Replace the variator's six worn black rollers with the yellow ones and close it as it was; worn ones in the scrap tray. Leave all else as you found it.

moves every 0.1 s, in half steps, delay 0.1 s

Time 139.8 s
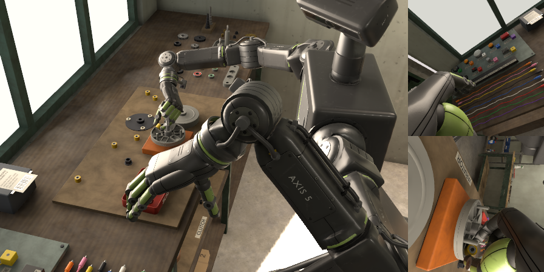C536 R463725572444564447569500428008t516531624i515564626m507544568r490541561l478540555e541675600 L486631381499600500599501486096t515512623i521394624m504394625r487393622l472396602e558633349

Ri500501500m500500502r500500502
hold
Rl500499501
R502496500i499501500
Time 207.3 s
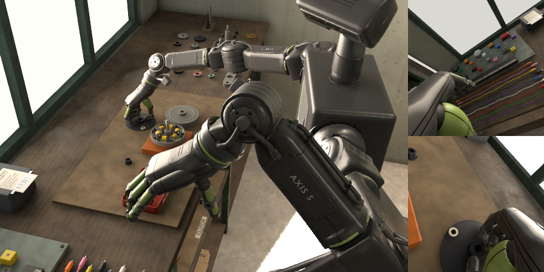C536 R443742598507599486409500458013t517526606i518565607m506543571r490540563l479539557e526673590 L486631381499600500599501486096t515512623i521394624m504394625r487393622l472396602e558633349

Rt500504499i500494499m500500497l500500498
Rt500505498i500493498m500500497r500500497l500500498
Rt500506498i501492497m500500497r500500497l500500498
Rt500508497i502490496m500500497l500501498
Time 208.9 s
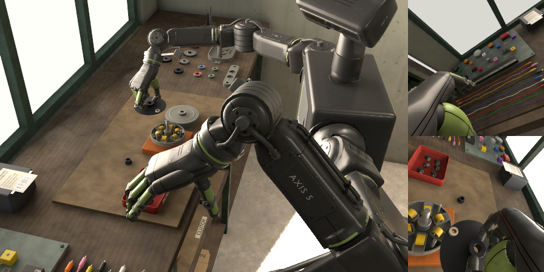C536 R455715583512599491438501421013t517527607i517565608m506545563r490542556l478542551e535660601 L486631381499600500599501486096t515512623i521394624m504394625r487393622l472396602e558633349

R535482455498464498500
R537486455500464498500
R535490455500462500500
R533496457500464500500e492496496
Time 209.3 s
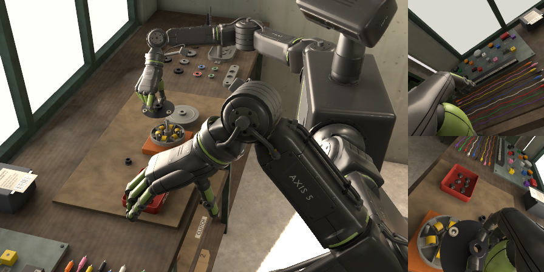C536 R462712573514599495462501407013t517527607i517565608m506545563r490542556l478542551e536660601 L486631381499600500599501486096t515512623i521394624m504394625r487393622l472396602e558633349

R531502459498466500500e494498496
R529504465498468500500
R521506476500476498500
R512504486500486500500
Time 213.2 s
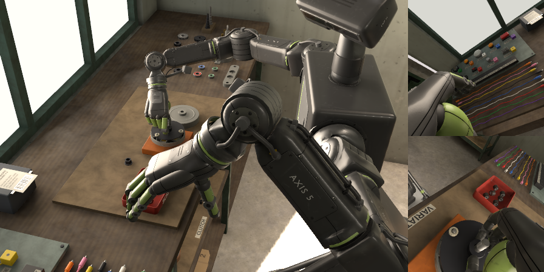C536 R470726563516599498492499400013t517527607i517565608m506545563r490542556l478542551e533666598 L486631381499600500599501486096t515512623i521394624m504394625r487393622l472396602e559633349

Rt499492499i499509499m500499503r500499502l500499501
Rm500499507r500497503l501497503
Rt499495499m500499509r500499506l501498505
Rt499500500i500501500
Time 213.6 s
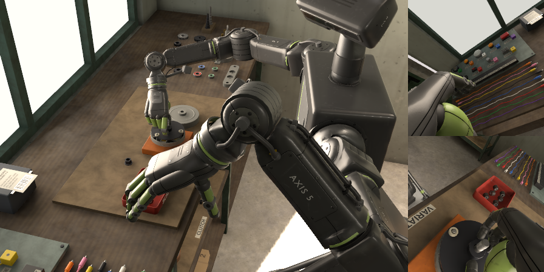C536 R469726563516599498492499400024t517520606i517573608m506544566r490541558l478540552e533666598 L486631381499600500599501486096t515512623i521394624m504394625r487393622l472396602e559633349

R502498502t500501500m500500505r500500503l500500502
Rr500500502l500500503
Rr500500502
Rt500501500r500501503l500500503
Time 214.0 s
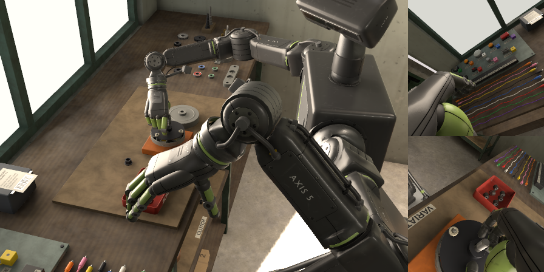C536 R469726564516599498492499400024t516519606i517574608m506543573r490540562l478539556e533666598 L486631381499600500599501486096t515512623i521394624m504394625r487393622l472396602e559633349

Rr500500502
R502494500r500500502
R502488500
R502472502
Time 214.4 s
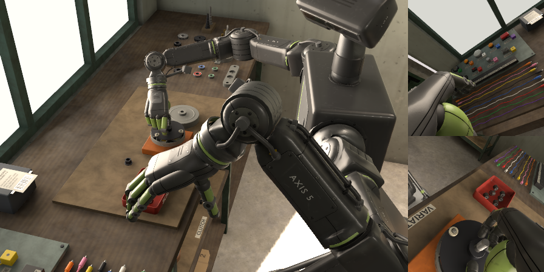C536 R469726563516599498492499400024t516520606i517574608m506543574r490540565l478539559e533666598 L486631381499600500599501486096t515512623i521394624m504394625r487393622l472396602e559633349

R504452504e508472510
R506436518500502502500
R513430540500504500500
R519442570500504500500
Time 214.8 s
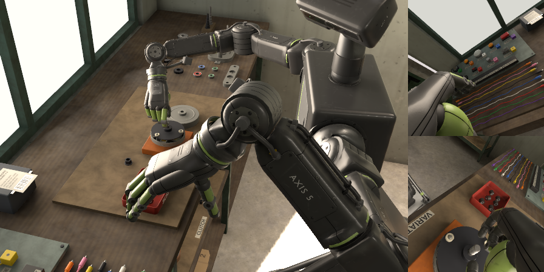C536 R470717565515599498492499400023t516520606i517574608m506543574r490540566l478539559e534661600 L486631381499600500599501486096t515512623i521394624m504394625r487393622l472396602e558633349

R526464599500506500500
R532496611502508498500
R532528613502508498500
R528556599500506500500e508512504
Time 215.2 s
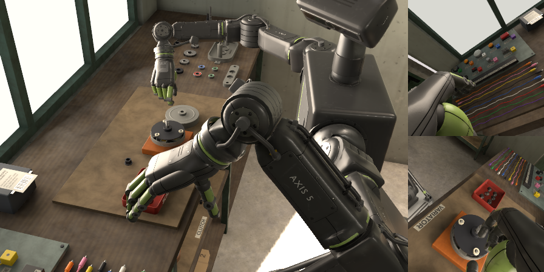C536 R475709584515599498487499401023t516520606i517574608m506543574r490540566l478539559e541658605 L486631381499600500599501486096t515512623i521394624m504394625r487393622l472396602e558633349

R522578576500504500500e496520494
R515578550502504500500
R509562526
R504534510
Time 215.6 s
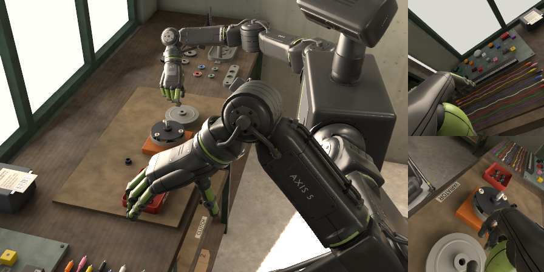C536 R480724601515599497483499401023t516520606i517574608m506543574r490540566l478539559e541663604 L486631381499600500599501486096t515512623i521394624m504394625r487393622l472396602e558633349

R502512502
hold
hold
R500508500
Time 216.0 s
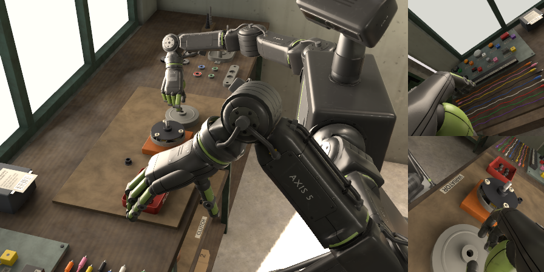C536 R480729603515599497483500401023t516520606i517574608m506543574r490540566l478539559e540665603 L486631381499600500599501486096t515512623i521394624m504394625r487393622l472396602e558633349

R500520500
R500530500
R502534500498500500500
R502524500
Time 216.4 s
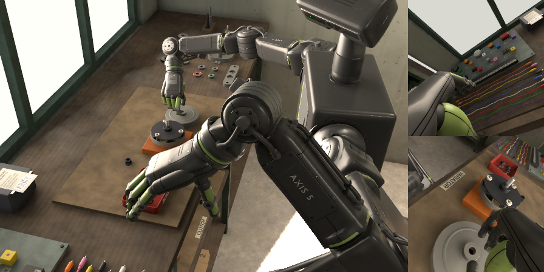C536 R480733603515599497483500402023t516520606i517574608m506543574r490540566l478539559e538667601 L486631381499600500599501486096t515512623i521394624m504394625r487393622l472396602e558633349

R504514500
hold
hold
hold
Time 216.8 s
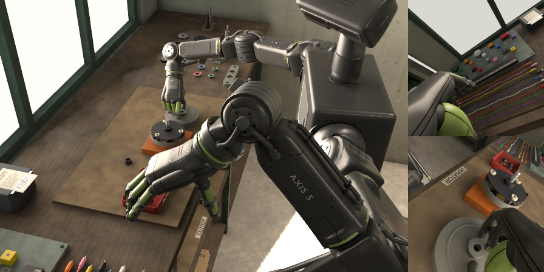C536 R480737603515599496483499402023t516520606i517574608m506543574r490540566l478539559e537669600 L486631381499600500599501486096t515512623i521394624m504394625r487393622l472396602e558633349

Rt501505500i500495500
hold
hold
Ri500495500
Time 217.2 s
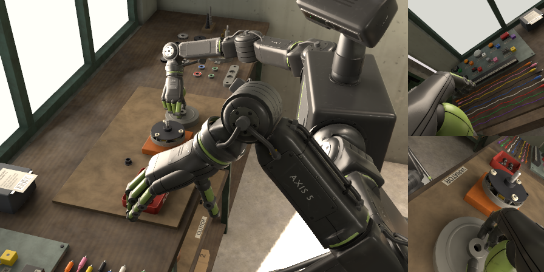C536 R480737603515599497483499402018t517524606i517570608m506543574r490540566l478539559e537669600 L486631381499600500599501486096t515512623i521394624m504394625r487393622l472396602e558633349

hold
Rt500498500i500499500
Rt500501499i501497498m500500499r500500499
Rt500506498i501494497m500500497r500500497l501500497
Rt501510497i502491496
Ri501492497m500500497r500500497
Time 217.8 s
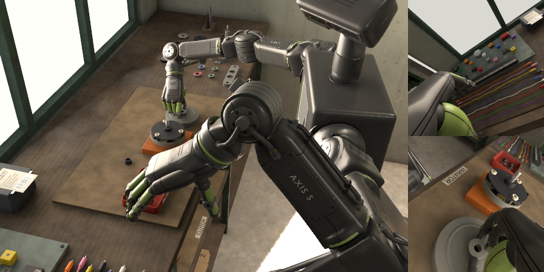C536 R480737603515599497483499402014t517526605i518566607m506543571r490540564l479539557e537669600 L486631381499600500599501486096t515512623i521394624m504394625r487393622l472396602e558633349

Rt500507499i501493498m500500497r500500497l501501498
Rt500503500i500495499m500500497l501501498
Rm500500497r500500497l500501498
Rt500504499i501494498m500500497r500500497l500500498
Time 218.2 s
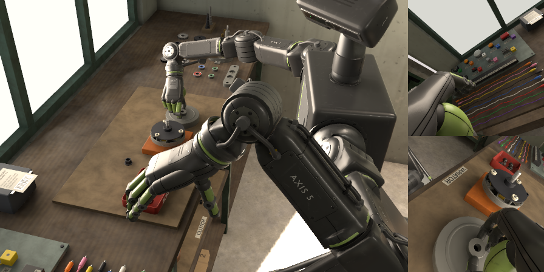C536 R480737603515599497483499402014t517526606i517567607m506544568r490540561l479540555e537669600 L486631381499600500599501486096t515512623i521394624m504394625r487393622l472396602e558633349

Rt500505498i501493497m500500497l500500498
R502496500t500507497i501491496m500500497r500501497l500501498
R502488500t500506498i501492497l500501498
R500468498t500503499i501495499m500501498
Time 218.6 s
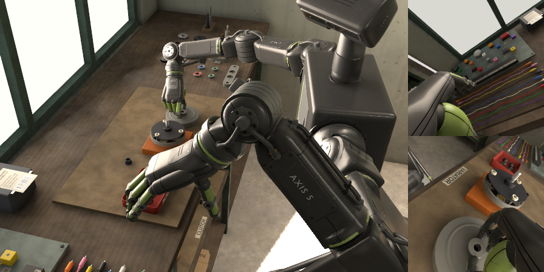C536 R480737603516599497483499402014t517527606i517567608m507544565r490541558l479541552e537669600 L486631381499600500599501486096t515512623i521394624m504394625r487393622l472396602e558633349

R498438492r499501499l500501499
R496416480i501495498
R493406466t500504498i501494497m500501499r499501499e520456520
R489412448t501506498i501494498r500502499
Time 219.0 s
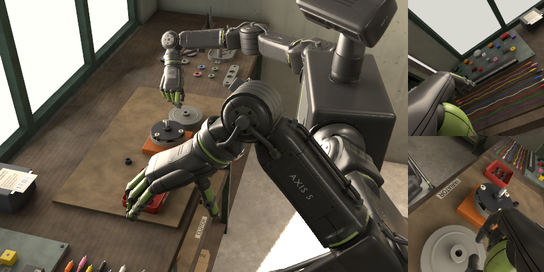C536 R479723600515599497483499402009t517529605i518562606m506545563r490542556l478542551e541664604 L486631381499600500599501486096t515512623i521394624m504394625r487393622l472396602e558633349

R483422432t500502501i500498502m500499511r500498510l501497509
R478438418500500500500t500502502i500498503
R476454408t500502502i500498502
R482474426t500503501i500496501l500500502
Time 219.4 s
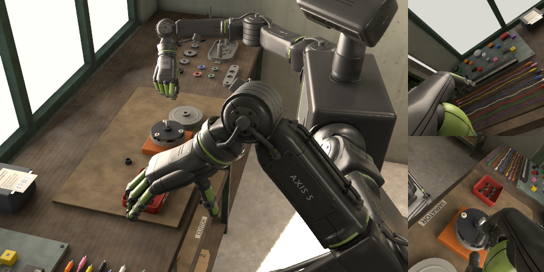C536 R475708584515599497483500401004t517532606i518559608m507543572r490540565l479539559e542657605 L486631381499600500599501486096t515512623i521394624m504394625r487393622l472396602e558633349

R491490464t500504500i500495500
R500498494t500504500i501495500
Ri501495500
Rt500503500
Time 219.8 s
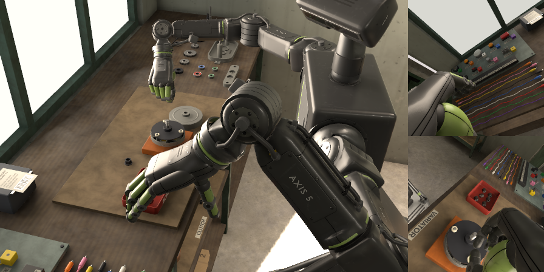C536 R473705577515599497483500401000t518537607i519553608m507544574r490540566l479539560e540657604 L486631381499600500599501486096t515512623i521394624m504394625r487393622l472396602e558633349

hold
Rt500499500i499506500
R506498510t499486499i497518499
R513498526t499483499i497521499
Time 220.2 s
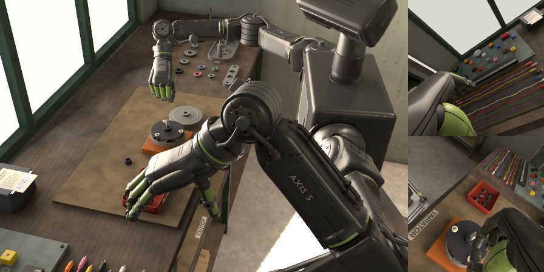C536 R473705577515599497483499401000t517538607i519554608m507544574r490540566l479539560e540657604 L486631381499600500599501486096t515512623i521394624m504394625r487393622l472396602e558633349

R523508550t499486500i498516499
R531520569t500492501
R534538575t500497500
R532558571
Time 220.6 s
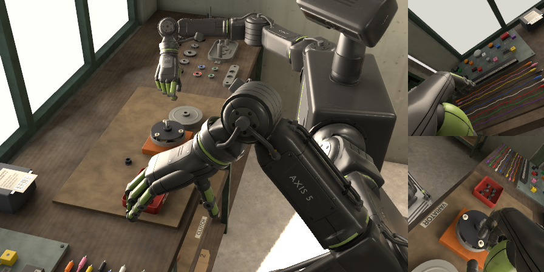C536 R478709589515599497483499402022t517521607i517573607m507544574r490540566l479539560e544658606 L486631381499600500599501486096t515512623i521394624m504394625r487393622l472396602e558633349

R525572557
R519578540
R511566524
R506544512502500500500e492510494
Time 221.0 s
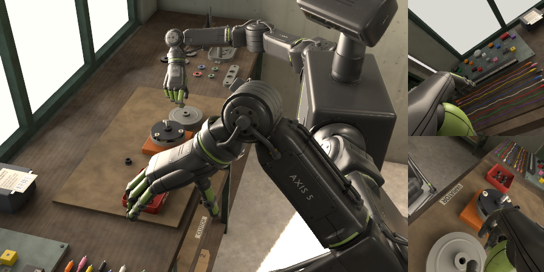C536 R483725600515599496483499402023t517521606i517574607m507544574r490540566l479539560e546663606 L486631381499600500599501486096t515512623i521394624m504394625r487393622l472396602e558633349

R504520504
R502504502
hold
hold
R500506500
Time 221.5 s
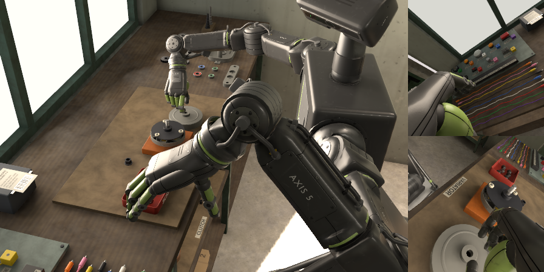C536 R483729601515599497483500402023t517521606i517574607m507544574r490540566l479539560e544665605 L486631381499600500599501486096t515512623i521394624m504394625r487393622l472396602e558633349

R500518500
R502530500
R502534500
R502526500
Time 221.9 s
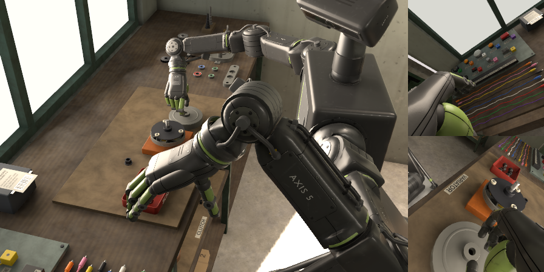C536 R483733601515599497483500402023t517521606i517574607m507544574r490540566l479539560e543667604 L486631381499600500599501486096t515512623i521394624m504394625r487393622l472396602e558633349

R502514502
R502504500
hold
hold
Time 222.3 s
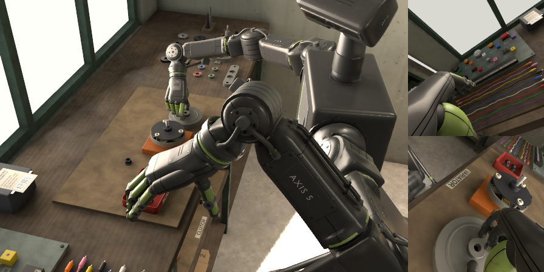C536 R483737601515599497483500402023t517520606i517573607m507544574r490540566l479539560e542668603 L486631381499600500599501486096t515512623i521394624m504394625r487393622l472396602e558633349

Rt500505500i500496500
hold
Ri500496500
Ri501496500
Ri500496501
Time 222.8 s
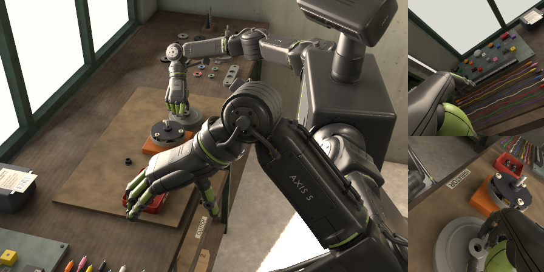C536 R483737601515599497483500402017t517524606i517570607m507544574r490540566l479539560e542668603 L486631381499600500599501486096t515512623i521394624m504394625r487393622l472396602e558633349

Rt501502501i501496501
Rt500499500i499500500
Rt500503499i500497498m500500499r500501499l500500499
Rt500507497i501493496m500500497r500500497l501500497
Rt501510497i502490496
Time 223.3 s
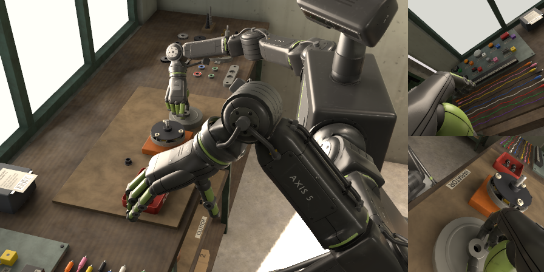C536 R483737601515599497483500402016t517525606i517567607m507544574r490540566l478539560e542668603 L486631381499600500599501486096t515512623i521394624m504394625r487393622l472396602e558633349

Rm500500497r500500497l501501497
Rm500500497r500500497l501501497
Rt501505499i501494499m500500497
Rt500504499i500495499m500500497r500500497l500500498
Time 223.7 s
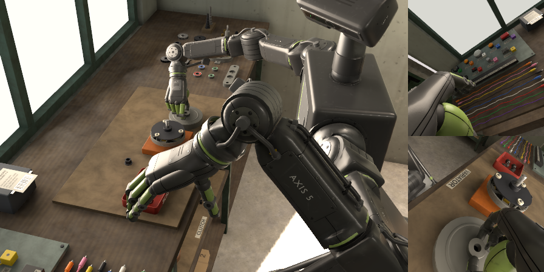C536 R483737601515599497483500402014t517526606i518567607m507544570r490540562l479540556e542668603 L486631381499600500599501486096t515512623i521394624m504394625r487393622l472396602e558633349

Rm500500497r500501497l500500498
Rt500506498i501493497m500500497l500500498
R502498500t500507497i501492496m500500497r500501497l500501498
R502494500t500506498i501493497m500500497
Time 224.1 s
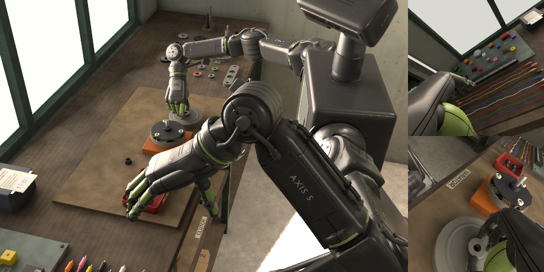C536 R483737601515599497483500402014t517526606i517567608m507544566r490541559l479540553e542668603 L486631381499600500599501486096t515512623i521394624m504394625r487393622l472396602e558633349

R502486500t500504498i501495498m500501498r500501498l500501499
R500480500m500501498l500501499
R500482500r500501499
R502488500r500502499
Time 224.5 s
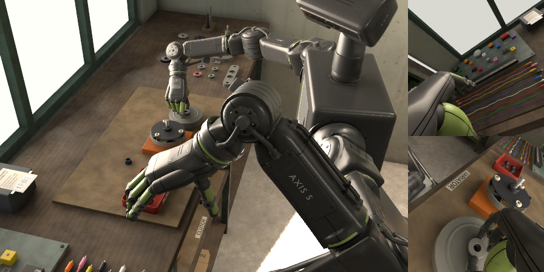C536 R483735601515599497483500402014t517527606i517567608m507545563r490542556l478541551e543667604 L486631381499600500599501486096t515512623i521394624m504394625r487393622l472396602e558633349

R502492500t500505498i501493497
Rt500506498i501492497
Rt500507497
Rt500508497i502490496
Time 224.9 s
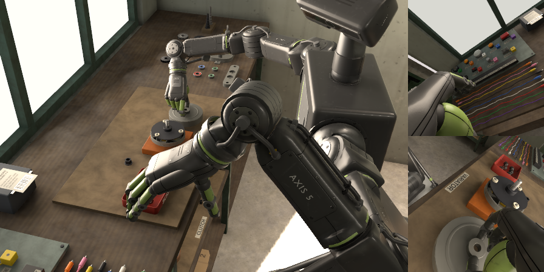C536 R483734601515599497483500402014t517527606i517567608m507545562r490543556l478542551e543667604 L486631381499600500599501486096t515512623i521394624m504394625r487393622l472396602e558633349

R502496500t500510496i502489495
R502486498
R500470496
R498444490
